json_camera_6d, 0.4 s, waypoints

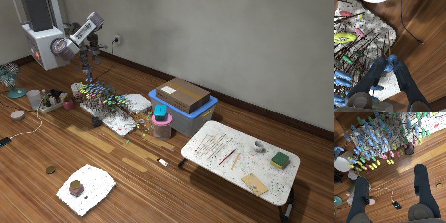R -534 -380 1850, -2 80 60, 64 47 -61, 72. L -686 -299 2187, 13 80 59, 36 -59 72, 13. Base. Camera 1306, 2 -80 -60
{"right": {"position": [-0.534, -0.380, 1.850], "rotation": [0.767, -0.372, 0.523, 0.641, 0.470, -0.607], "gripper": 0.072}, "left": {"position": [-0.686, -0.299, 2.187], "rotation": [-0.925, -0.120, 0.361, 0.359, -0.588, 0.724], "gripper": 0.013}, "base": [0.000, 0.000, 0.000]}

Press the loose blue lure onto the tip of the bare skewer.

{"right": {"position": [-0.534, -0.380, 1.850], "rotation": [0.767, -0.372, 0.523, 0.641, 0.470, -0.607], "gripper": 0.072}, "left": {"position": [-0.686, -0.292, 2.193], "rotation": [-0.925, -0.120, 0.362, 0.359, -0.589, 0.724], "gripper": 0.010}, "base": [0.000, 0.000, 0.000]}
